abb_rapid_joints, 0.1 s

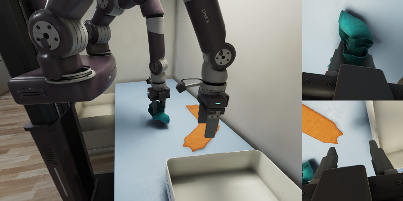R joints 8 36 26 92 0 26 -2, 460 -250 949, 0 0 -100, -10 -99 0, 64. L joints -34 45 26 104 -2 5 -40, 341 2 870, 1 0 -100, -97 -24 -1, 29. Torso joints 804. Base. Camera 257 -622 1236, 7 90 -44, 100 -9 -2
T_ROB_R: MoveAbsJ [8.3,36.1,25.5,91.7,-0.3,26.3,-2.1], vmax, fine, tool0;
T_ROB_R: g_MoveTo 64.4;
T_ROB_L: MoveAbsJ [-33.7,44.9,25.6,104.0,-2.0,5.1,-40.4], vmax, fine, tool0;
T_ROB_L: g_MoveTo 28.7;
Set_torso [804.2];
Set_base [0.0,0.0,0.0];

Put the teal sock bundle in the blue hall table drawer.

T_ROB_R: MoveAbsJ [3.1,40.4,25.4,86.5,0.8,26.5,-2.0], vmax, fine, tool0;
T_ROB_L: MoveAbsJ [-26.8,42.4,28.8,108.8,-1.9,-0.3,-42.1], vmax, fine, tool0;
T_ROB_L: g_MoveTo 26.3;
Set_torso [806.2];
